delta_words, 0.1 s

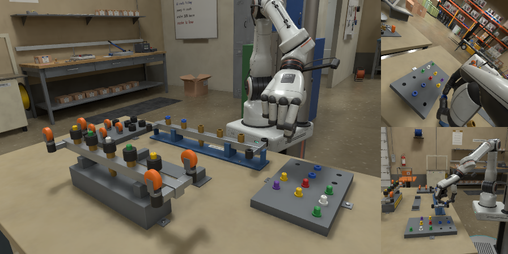R 268 296 714, -4 100 -8, -49 -9 -87, 4, tips 25 47 154, 26 81 157, 9 64 89, -14 61 79, -31 59 72. Base. Camera 402, -2 33 94, 100 5 0

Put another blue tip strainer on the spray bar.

R left 41 up 7 away 30 tipaway 0 close 4t501508497i501491496m500500501r500501500l501500500 B500500500
